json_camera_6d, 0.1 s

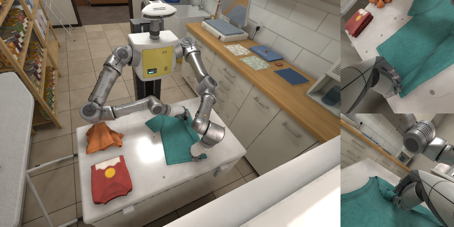R 79 31 1047, 31 57 76, 93 -34 -12, 2, tips 18 47 131, 25 66 135, 6 65 134, -11 65 132. L 167 226 885, 37 55 75, 91 -39 -17, 3, tips 17 -43 133, 25 -62 136, 8 -63 135, -11 -65 132. Base. Camera 829, 9 -66 -74
{"right": {"position": [0.079, 0.031, 1.047], "rotation": [-0.196, -0.744, 0.639, 0.932, -0.344, -0.116], "gripper": 0.002, "thumb": [0.018, 0.047, 0.131], "index": [0.025, 0.066, 0.135], "middle": [0.006, 0.065, 0.134], "ring": [-0.011, 0.065, 0.132]}, "left": {"position": [0.167, 0.226, 0.885], "rotation": [-0.195, -0.741, 0.642, 0.907, -0.386, -0.170], "gripper": 0.003, "thumb": [0.017, -0.043, 0.133], "index": [0.025, -0.062, 0.136], "middle": [0.008, -0.063, 0.135], "ring": [-0.011, -0.065, 0.132]}, "base": [0.000, 0.000, 0.000]}

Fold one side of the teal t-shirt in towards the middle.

{"right": {"position": [0.075, 0.031, 1.045], "rotation": [-0.196, -0.744, 0.638, 0.969, -0.246, 0.010], "gripper": 0.036, "thumb": [0.014, 0.023, 0.134], "index": [0.025, 0.074, 0.135], "middle": [0.006, 0.075, 0.135], "ring": [-0.011, 0.073, 0.131]}, "left": {"position": [0.164, 0.226, 0.885], "rotation": [-0.194, -0.743, 0.641, 0.955, -0.291, -0.049], "gripper": 0.035, "thumb": [0.015, -0.026, 0.134], "index": [0.025, -0.075, 0.136], "middle": [0.006, -0.075, 0.135], "ring": [-0.011, -0.074, 0.131]}, "base": [0.000, 0.000, 0.000]}
